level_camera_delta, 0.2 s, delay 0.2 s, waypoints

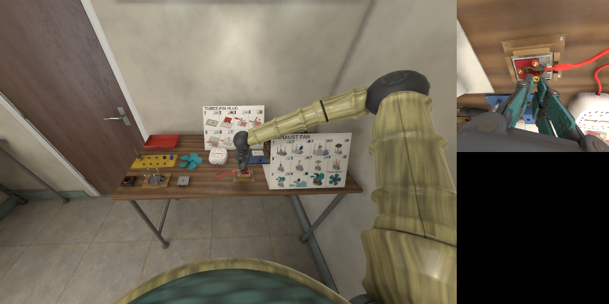R 87 636 618, 10 96 27, -94 0 35, 10. Camera 709, 0 66 75, 100 0 0

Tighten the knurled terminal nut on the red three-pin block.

R508502490500604499490
